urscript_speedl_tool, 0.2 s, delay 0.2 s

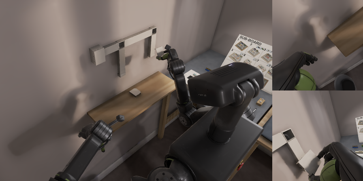R 157 629 996, -59 48 65, 67 -17 72, 28, tips 16 17 124, 15 75 125, 6 46 63, -10 43 56, -22 42 50. L -174 772 501, 0 100 0, 67 0 -74, 96, tips 15 12 123, 21 -106 124, 4 -106 125, -13 -107 122, -28 -104 102. Base. Camera 1769, 1 68 74, 100 -1 0

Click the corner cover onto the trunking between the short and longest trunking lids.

speedl(in_tool([0.110, 0.076, 0.039, -0.16, 0.67, -0.01]), a=5) # right
rq_move(221) # right
set_thumb([0.000, 0.000, 0.000]) # right
set_index([0.000, 0.000, 0.000]) # right
set_middle([0.000, 0.000, 0.000]) # right
set_ring([0.000, 0.000, 0.000]) # right
set_little([0.000, 0.000, 0.000]) # right
speedl(in_tool([0.003, 0.000, -0.001, 0.00, 0.00, 0.00]), a=5) # left
rq_move(0) # left
set_thumb([0.000, 0.000, 0.000]) # left
set_index([0.000, 0.000, 0.000]) # left
set_middle([0.000, 0.000, 0.000]) # left
set_ring([0.000, 0.000, 0.000]) # left
set_little([0.000, 0.000, 0.000]) # left
set_base([0.000, 0.000, 0.00])
